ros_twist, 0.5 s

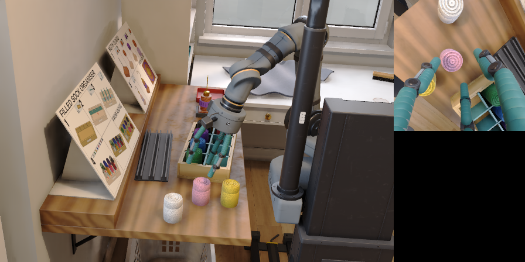R 34 406 131, -2 32 -95, -8 94 32, 71. Base. Camera -1170 422 839, 90 1 -45, 4 -100 6

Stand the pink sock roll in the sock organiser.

twist: {linear: {x: -0.011, y: 0.001, z: -0.022}, angular: {x: 0.00, y: 0.00, z: 0.01}}
gripper: {position: 0.071}
cmd_vel: {linear: {x: 0.000, y: 0.000}, angular: {z: 0.000}}
